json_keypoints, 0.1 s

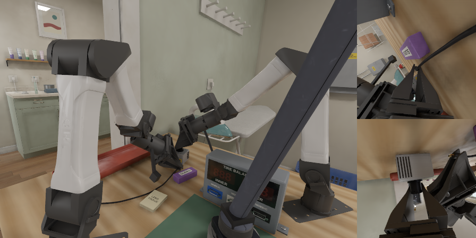R 395 8 63, 37 78 -50, -91 42 -2, 23. L 309 25 19, 12 -84 -54, 47 52 -71, 9. Camera -231 186 342, 93 -26 -25, -26 -97 4
{"right": {"points": [350.7, -85.4, 123.3, 414.4, -0.6, 63.2, 375.2, 17.4, 62.5]}, "left": {"points": [294.9, 125.1, 83.1, 315.8, 32.5, 8.2, 301.9, 17.1, 29.2]}}

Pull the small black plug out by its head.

{"right": {"points": [350.8, -85.4, 123.3, 409.8, 1.5, 63.1, 379.8, 15.3, 62.6]}, "left": {"points": [295.9, 124.7, 83.8, 316.2, 30.7, 11.0, 304.5, 17.9, 28.4]}}
